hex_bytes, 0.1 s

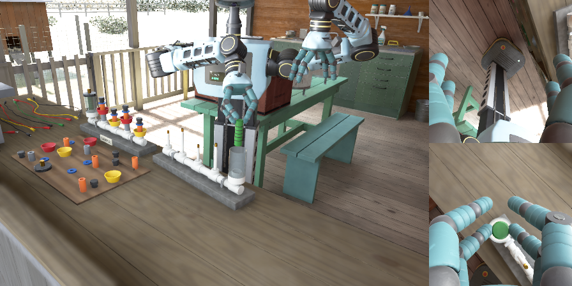R 82 303 878, 10 76 -64, -99 0 -15, 16, tips 18 -16 131, 19 16 131, -19 17 131, -19 -17 131. L 312 211 1017, 0 100 0, -93 0 -38, 112, tips 19 66 131, 19 -66 131, -19 -66 131, -19 66 131. Base. Camera 1465, 1 40 92, 100 -3 0

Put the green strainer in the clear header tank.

7EC7FD820800800800DA38008008008008008008008008008008127FA800800800800800800000800800800800800800800800800800800800800800800
